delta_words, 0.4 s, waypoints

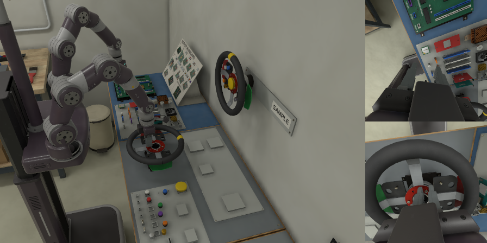R -145 985 1105, 0 100 1, -35 -1 94, 15. L -349 888 1534, 1 100 0, 97 -1 -24, 46. Base. Camera 1951, 1 61 79, 100 -2 0

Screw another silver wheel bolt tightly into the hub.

R down 1 cw 44 tipleft 1 close 15 L right 0 tipaway 0 B500500500
